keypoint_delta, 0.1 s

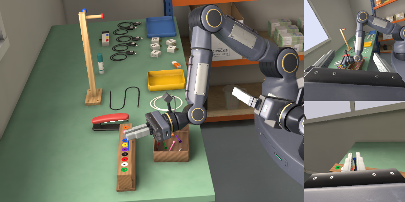R -125 803 1172, -94 8 -32, -32 2 95, 10. L 227 593 1015, -44 7 89, 83 41 38, 110. Camera 1789, -3 50 86, 100 7 0

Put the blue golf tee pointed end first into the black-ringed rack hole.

R494502498499500505502500496 L500500500500500500500500500
